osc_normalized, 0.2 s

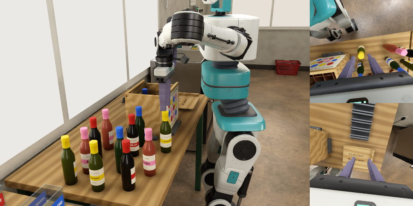R 267 -453 242, 0 0 -100, -26 -97 0, 50. L 307 190 213, 0 0 -100, 26 97 0, 50. Base. Camera 284 1287 614, 6 -94 -34, -100 -5 -3

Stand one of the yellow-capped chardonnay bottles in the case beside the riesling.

[0.000, 0.000, 0.000, 0.000, 0.000, 0.000, 0.22, -0.002, -0.009, -0.050, 0.000, 0.000, 0.000, 0.39, 0.000, 0.000, 0.000]
